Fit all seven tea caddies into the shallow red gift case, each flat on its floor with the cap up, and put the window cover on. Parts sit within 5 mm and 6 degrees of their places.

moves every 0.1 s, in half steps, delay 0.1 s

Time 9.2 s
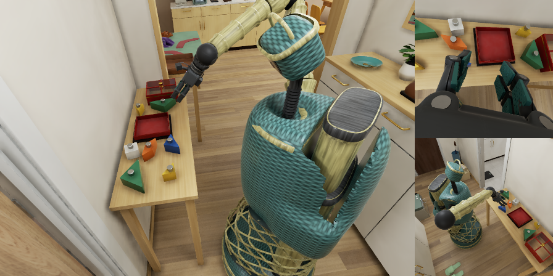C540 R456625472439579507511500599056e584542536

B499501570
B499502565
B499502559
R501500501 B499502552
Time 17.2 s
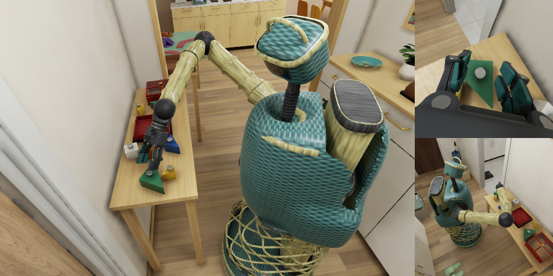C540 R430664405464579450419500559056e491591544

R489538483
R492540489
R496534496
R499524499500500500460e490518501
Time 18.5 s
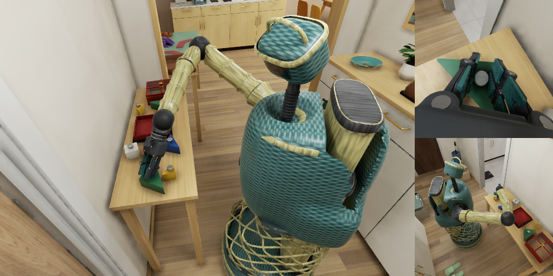C540 R428674402464579450419500559026e486595541

R500456503500502500500
R498430510500506500500
R496416518500510500500
R492412532500520500500
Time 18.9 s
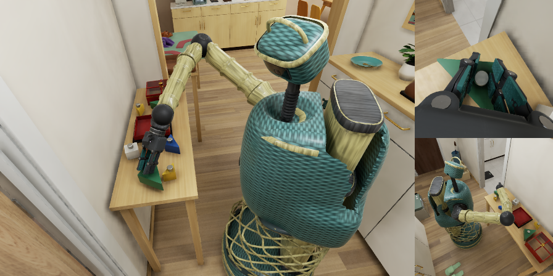C540 R428664404462579451421500561026e492589542

R491420548500528500500
R491438556500534500500
R489460561500536500500
R488478562501536501500e538476513
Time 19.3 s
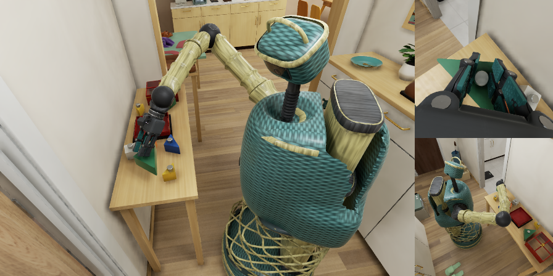C540 R426648415453579460436501576026e503579546

R486488563503536500500
R486494563501538499500
R488500562500538500500
R488500562500538500500
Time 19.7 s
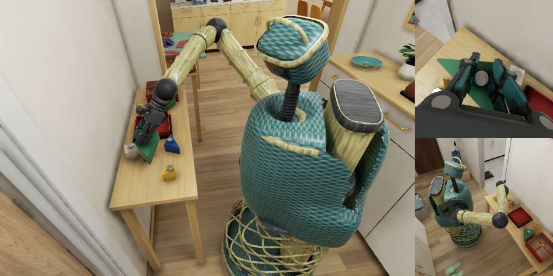C540 R423646428444579474458500591026e510575549

R488500562500538500500
R488500562501538499500
R488502562501538499500
R488502562501538501500
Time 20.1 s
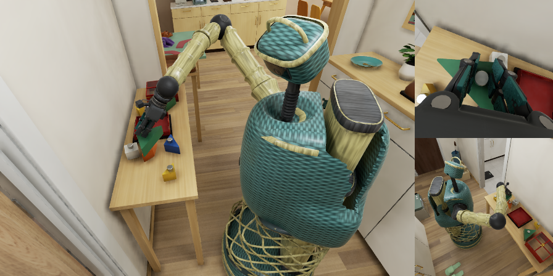C540 R420646442439579490485501599026e514572549

R488500562501536501500
R489500563501536499500
R489500563501538499500e507496499
R488500562500538500500
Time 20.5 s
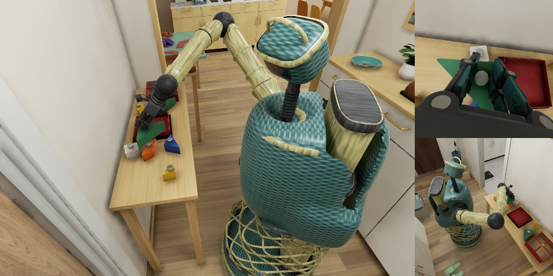C540 R418646456439579507512500599026e517571550

R488500562500538500500
R488500562501538499500
R489502561501536499500
R488506562501536501500
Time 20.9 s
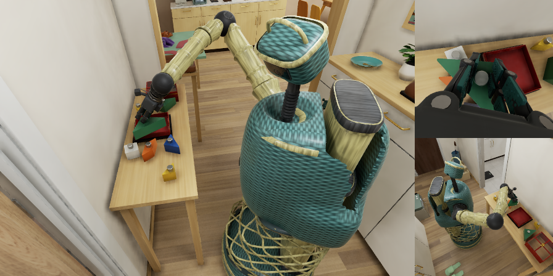C540 R415646469443579523538500592026e518569549

R489510563501538501500
R489518561501538499500
R489526558501536499500
R491540551500530500500
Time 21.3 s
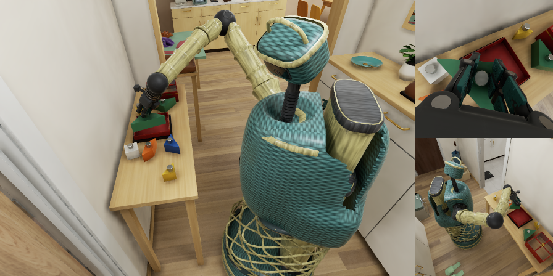C540 R413649483452579538562500579026e517569548

R494548540500524500500
R497546523500516500500
R497534508
R501518501
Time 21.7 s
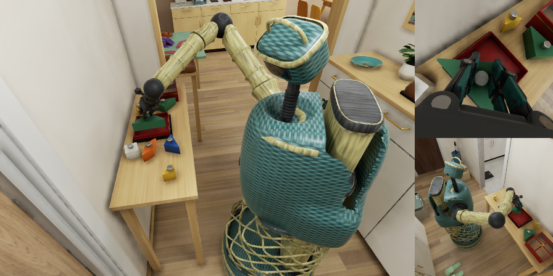C540 R412659490458579545573500568026e513572548

hold
R501500499
hold
R500500500
R501506504
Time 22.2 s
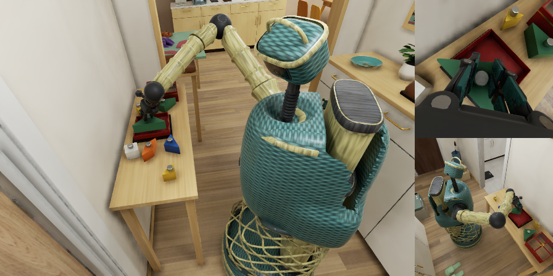C540 R412660490458579545573500568026e513573548

R503514506
R503522506e493516510
R501526504
R501528501
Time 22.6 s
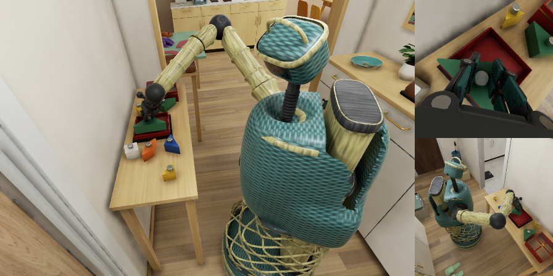C540 R412664491458579545573500568026e511575550

R503524497
R503518494
R501514496
R500512497
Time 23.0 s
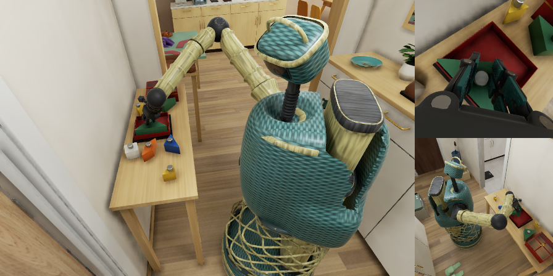C540 R413669491458579545573500568026e509577550

R500510497
hold
hold
hold
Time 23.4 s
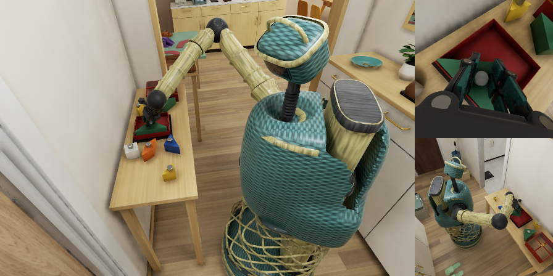C540 R413670491458579545573500568026e509577549

R500504500500500500510
R500502500500500500509
hold
R501496501
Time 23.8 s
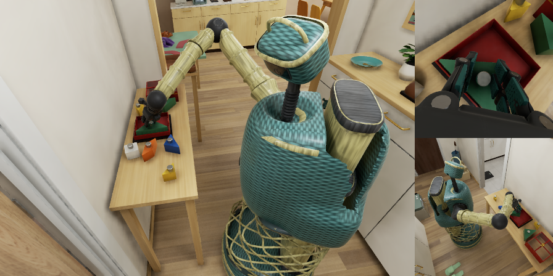C540 R413670491458579545573500568035e509577549

R500478500
R500460503500498500500
R504456524500486500500
R506464547500474500500
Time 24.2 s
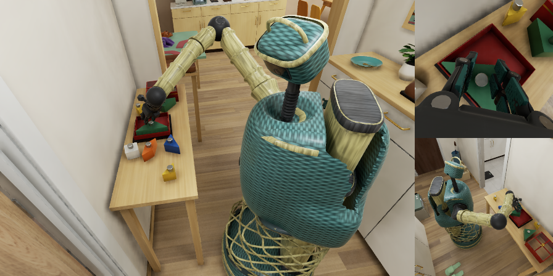C540 R413664493456579543570500571035e514575552

R509478564500466500500
R509486567500462500521
R508492565500462500500
R509494567499462501500
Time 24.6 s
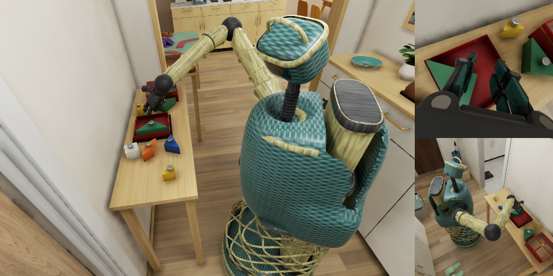C540 R414660507447579530549500587051e532582566

R509496567499462501500
R509498567501464501500
R509498567501464501500e580562548
R508498565500462500500
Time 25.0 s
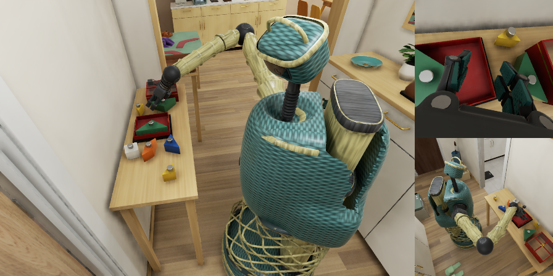C540 R417660523440579512519500598056e551594578

R509500567500462500500
R509500567500462500500
R509500567500462500500
R509502567500462500500
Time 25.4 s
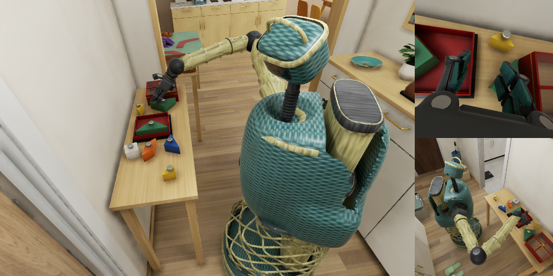C540 R419660538439579494491500600056e565606585

R509504567501464501500
R509504564501464501500
R508506557500466500500
R508508548500472500500
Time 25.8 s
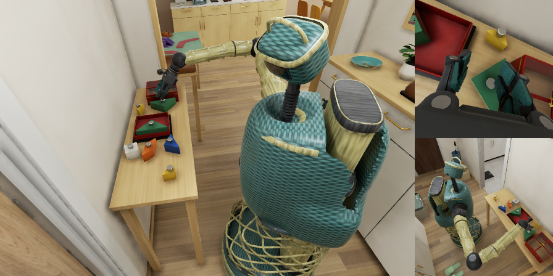C540 R421661551442579479466500594056e572615588

R505512534500480500500
R504512521500486500500
R501508510
hold
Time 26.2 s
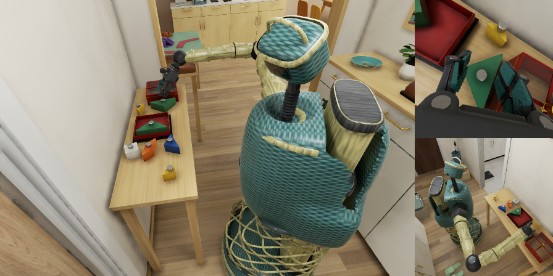C540 R421663556444579474458501591056e573619588

hold
hold
hold
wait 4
R490512496
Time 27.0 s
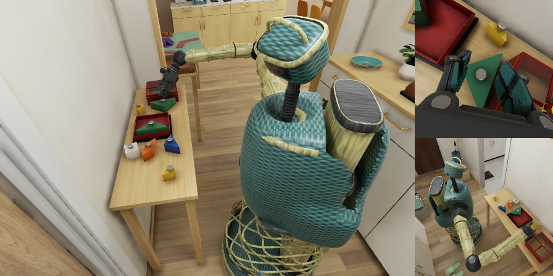C540 R421663556444579474458500591056e573619588

R483528494
R485540496
R490542498
R496532499
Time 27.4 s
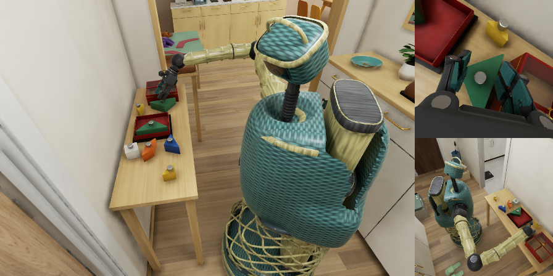C540 R418671555444579474458501591056e570619588

R497520497501500501460
R500512497
hold
hold
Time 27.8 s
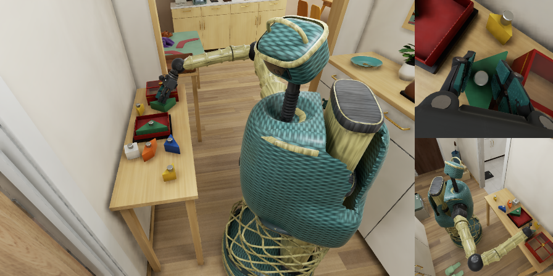C540 R418674555444579474458500591026e569620588

hold
R500480497500502500500
R500458494500506500500
R500436483500514500500
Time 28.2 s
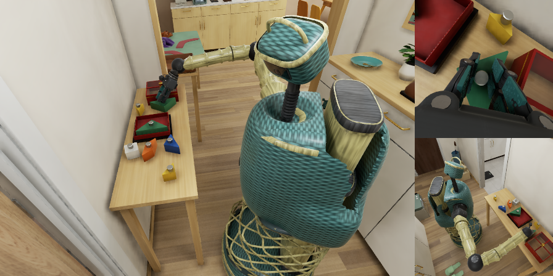C540 R418672555443578475459500591026e570618588

R503430472500524500500
R505442465501532499500
R505458462501536499500
R505470462500538500500e492470491
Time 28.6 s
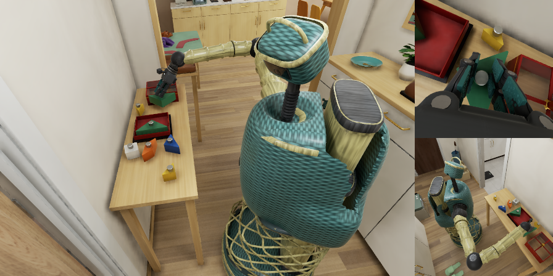C540 R419659549440579486478500597026e570611586

R505478462500538500500
R505484462500536500500
R503488460500536500500
R505490462500536500500
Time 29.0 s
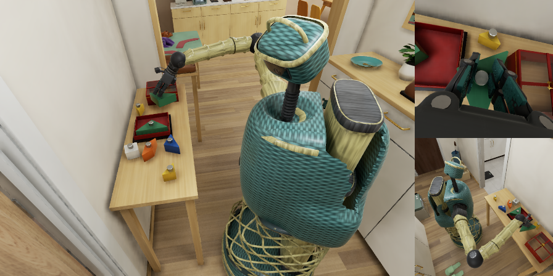C540 R420655540439579506509500600026e566604584

R505492462500538500500
R506494463500538500500
R505496462500536500500
R505496462500536500500
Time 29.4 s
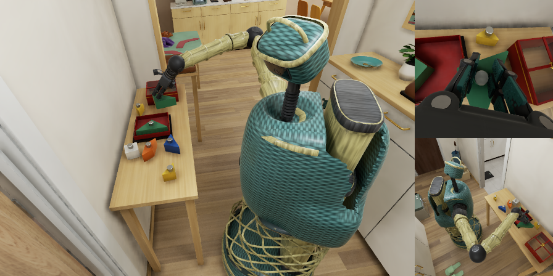C540 R421654534441578520533500595026e558594579

R505498462500538500500
R505498462500538500500
R506500460499536499500
R506500460500536497500
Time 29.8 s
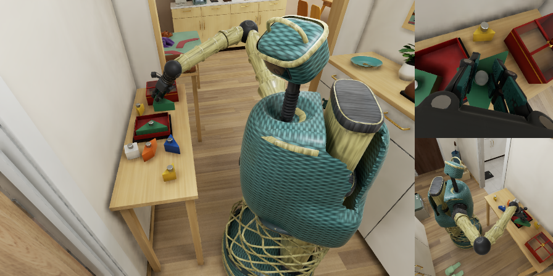C540 R422654526449578535557500582026e547584572

R505500462501538499500
R505498462500538500500
R506498463500536500500
R506500463500536500500
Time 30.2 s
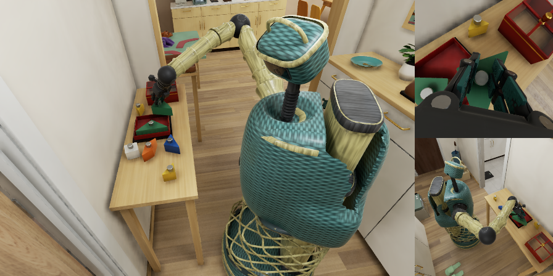C540 R423654517462578549580500561026e534575562

R506502463500536500500
R505502465500532497500e448482458
R505502470500528497500
R503502480500522500500
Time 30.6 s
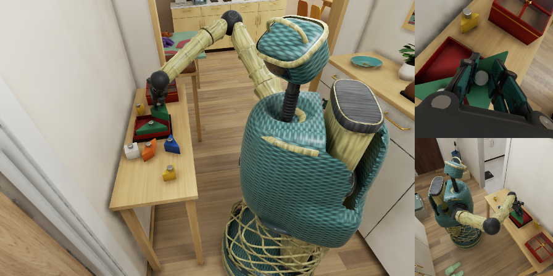C540 R424654510475579556591500542026e523570553

R503500486500514500500
R502500493500506500500
R500500497
hold
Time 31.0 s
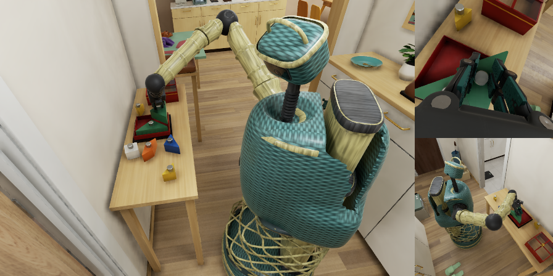C540 R425655508480579558594500533026e521569550

hold
R503508500
R503518500
R500526500
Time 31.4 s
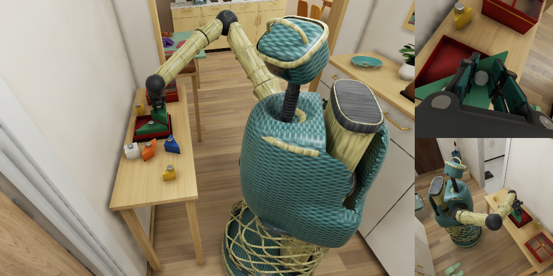C540 R425658508479579558594500533026e520570551

R497530497
R496532496
R497532497
R499530496
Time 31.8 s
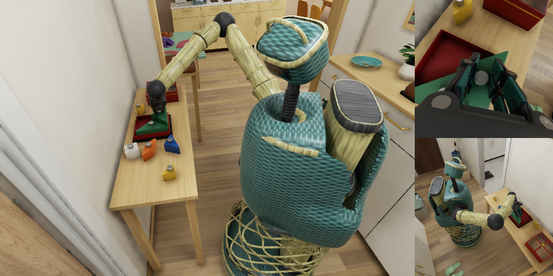C540 R424664507479579558594500533026e517572550

R500526494
R500522494
R500516494
R500512494
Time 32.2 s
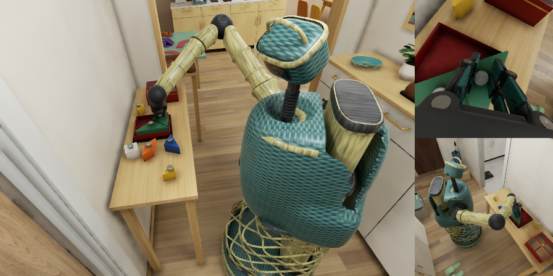C540 R424669507479578559594500534026e514574550

R500508497
hold
R500506500
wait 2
R500506500500500500510
R500504500500500500509
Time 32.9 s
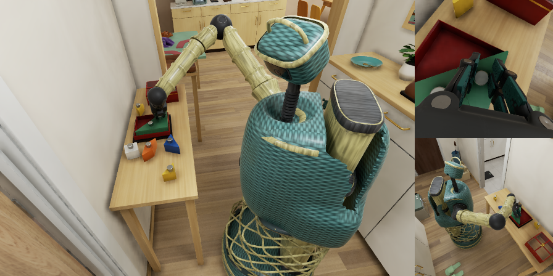C540 R424670506480578559594499534027e513574550

R500502500
R500496500
R500480500
R499462496500498500500
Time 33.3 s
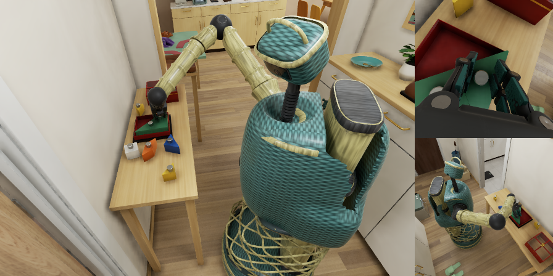C540 R424670506480578559594499534035e514573550

R499456476500486500500
R496462456500476500500e511486497
R495474443500468500500e503492497
R495486438500464500521
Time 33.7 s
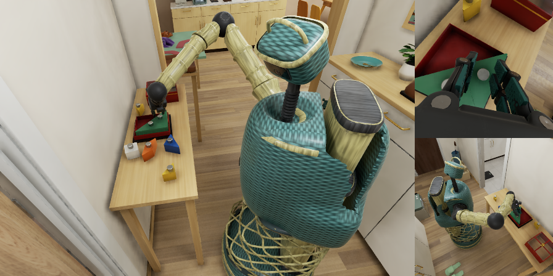C540 R423661500472579555589500545035e516570549

R497494436500464500500
R495496435500464500500
R495498435500464500500
R495498435499462501500
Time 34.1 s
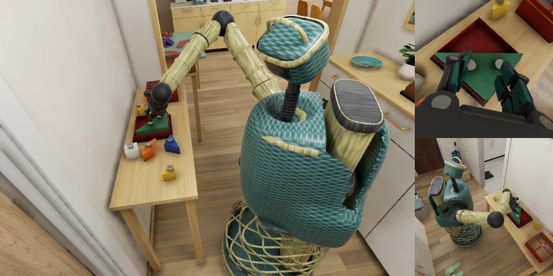C540 R422660486459578547574499567056e515569547

R495500435499462501500
R497500436500464500500
R497502433499464499500
R495502435497464500500
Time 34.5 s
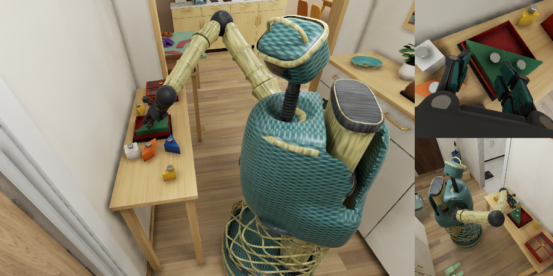C540 R421660472448578534553499585056e513569545

R495504438499464501500e489514503
R497504439500464500500
R497508442500466500500
R498508452497472500500
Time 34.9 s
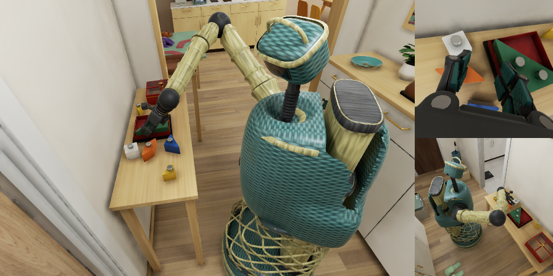C540 R421661459441579519529499596056e510571545

R498514466497480500500
R497514480500488500500
R499508487500494500500
R500502494
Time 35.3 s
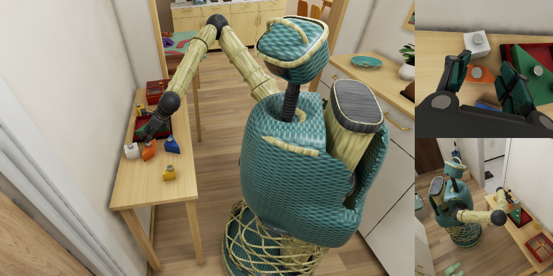C540 R420663452439579511516499599056e508572544

hold
hold
hold
hold
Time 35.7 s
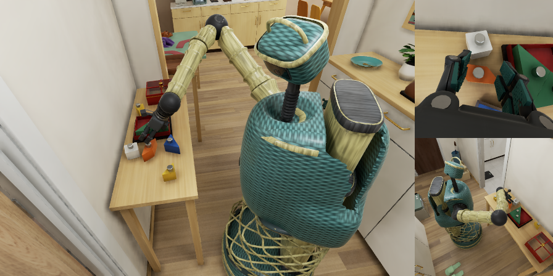C540 R420663452439579510516500599056e508572544

R490512498
R480526497
R480540497
R487542498
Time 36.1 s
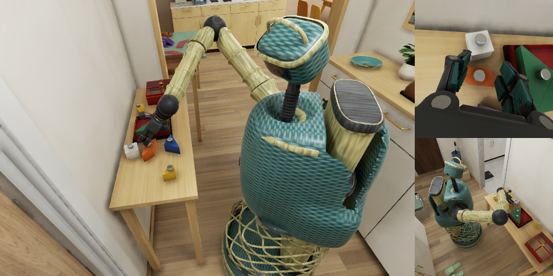C540 R417670451439579510516500599056e504575543

R494534500
R497522500500498500460
R500512497
hold
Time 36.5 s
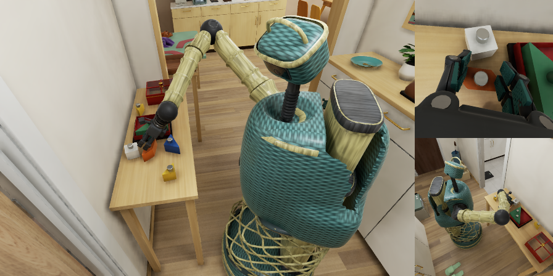C540 R416674451439579510515500599042e501577543

R500502500
hold
hold
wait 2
R500482500
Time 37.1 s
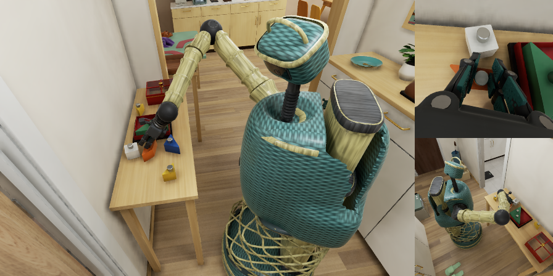C540 R416674451439579510515500599026e501577543

R499462501
R496436507
R493422515500498500500
R484418532500496500500e551486529
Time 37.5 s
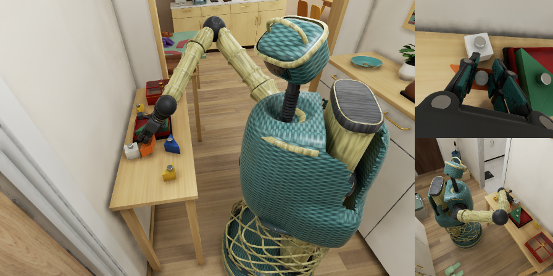C540 R415660454439579509514500599026e508573544

R474424551500494500500
R464442566499490501500
R459460576500488503500
R454480584501488501500
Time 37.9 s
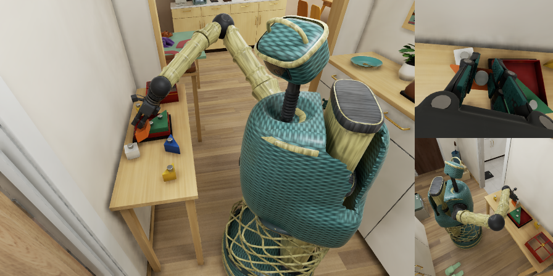C540 R408649466438579505508500600026e518575554

R454494587500488500500
R455504586500488500500
R458506583501490501500
R462512570501492501500
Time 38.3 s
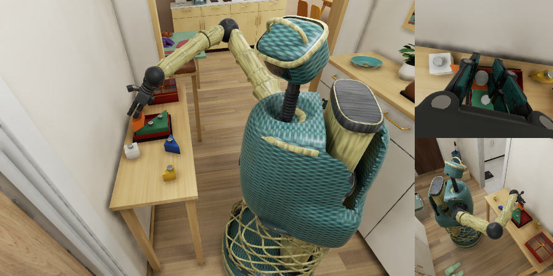C540 R398650485439579500499500600026e524583563

R470520555500492500500
R481522535
R491522520
R496512507
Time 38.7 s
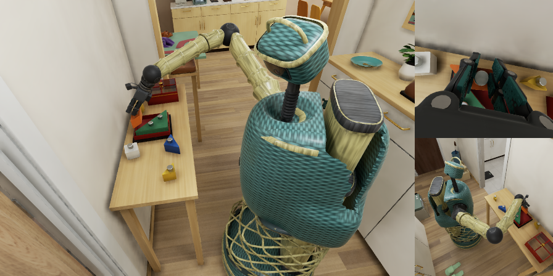C540 R394654494439579497496500600026e525588566

hold
R501498499500498500500
hold
hold
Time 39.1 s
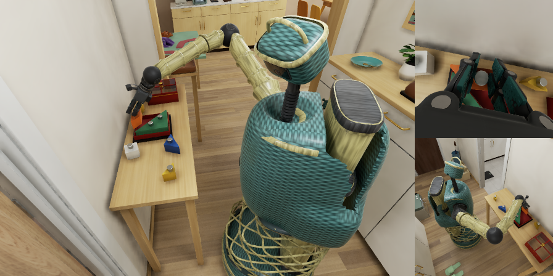C540 R394655494439579497495500600026e525588566

R497508497
R496518496501502501500
R499526499
R503530500e496518507
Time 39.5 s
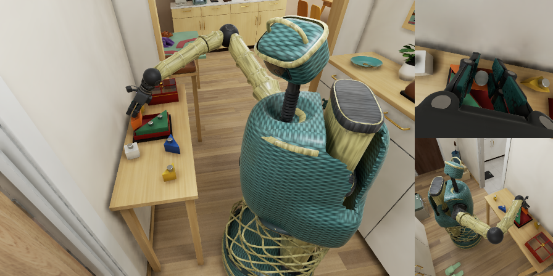C540 R393658494438578498496499600026e524589566

R504532501
R504534501
R503530497
R503526494
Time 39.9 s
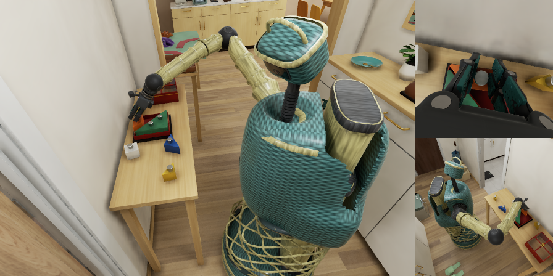C540 R394665494438578498496499600026e523593567

R501522496
R499516496
R499512496
R500508497
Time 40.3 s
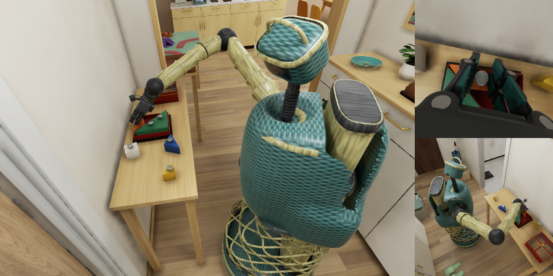C540 R394670493438579498496499600026e521594567

R501504499
hold
hold
hold
R500500500500500500510
